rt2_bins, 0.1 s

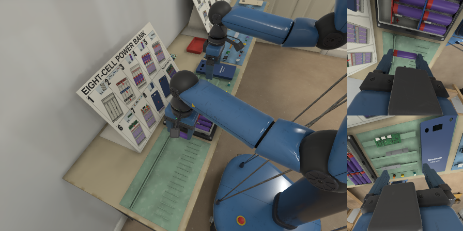R 421 -217 104, 0 0 -100, 0 -100 0, 94. L 433 104 72, 9 1 -100, -100 1 -9, 64. Base. Camera 270 422 626, 30 -53 -79, -91 -42 -7

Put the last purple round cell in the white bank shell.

0 128 128 128 128 128 128 0 130 115 127 130 127 128 109 128 128 128
